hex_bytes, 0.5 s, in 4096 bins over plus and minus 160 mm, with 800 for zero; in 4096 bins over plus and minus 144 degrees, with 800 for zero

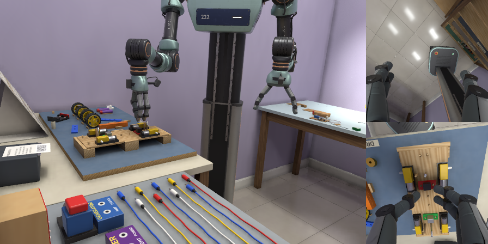R -150 259 1006, 0 100 0, 52 0 -86, 25, tips 0 -22 146, 12 20 146, -12 20 147. L 373 232 1096, 0 100 0, -96 0 27, 126, tips 0 75 145, 12 -74 147, -12 -74 147. Base. Camera 379, 1 27 96, 100 -4 0

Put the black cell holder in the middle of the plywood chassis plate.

6144327C08007FA96E7988006F680180090F8028009088018007FC801800800800000800800800800800800800800800800800800
